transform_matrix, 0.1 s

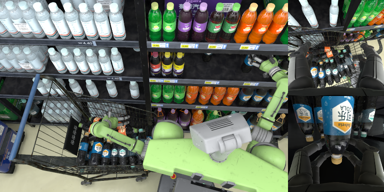R 754 -172 1256, 79 60 -12, -60 80 0, 54, tips 19 -32 146, 18 38 146, -18 22 146, -18 -17 145. L 268 552 990, 64 -7 -76, -1 -100 9, 126, tips 19 73 146, 18 -73 147, -18 -73 146, -18 73 147. Base. Camera -257 151 2432, 44 17 -88, 27 -96 -5
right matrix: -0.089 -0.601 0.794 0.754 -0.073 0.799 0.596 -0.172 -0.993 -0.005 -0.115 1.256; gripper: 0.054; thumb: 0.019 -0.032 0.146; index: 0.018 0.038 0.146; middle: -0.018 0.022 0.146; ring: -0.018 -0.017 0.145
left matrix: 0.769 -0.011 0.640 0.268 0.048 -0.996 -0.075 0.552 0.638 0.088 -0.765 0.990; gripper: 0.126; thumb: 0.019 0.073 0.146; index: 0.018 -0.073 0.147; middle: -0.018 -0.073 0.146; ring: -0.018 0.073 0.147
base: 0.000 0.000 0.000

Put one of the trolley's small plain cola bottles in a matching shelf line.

right matrix: -0.092 -0.594 0.799 0.797 -0.072 0.804 0.590 -0.162 -0.993 -0.003 -0.116 1.238; gripper: 0.039; thumb: 0.019 0.005 0.130; index: 0.019 -0.013 0.124; middle: -0.017 -0.023 0.119; ring: -0.017 0.022 0.123
left matrix: 0.810 0.133 0.571 0.227 0.123 -0.991 0.057 0.591 0.573 0.024 -0.819 0.991; thumb: 0.019 0.074 0.147
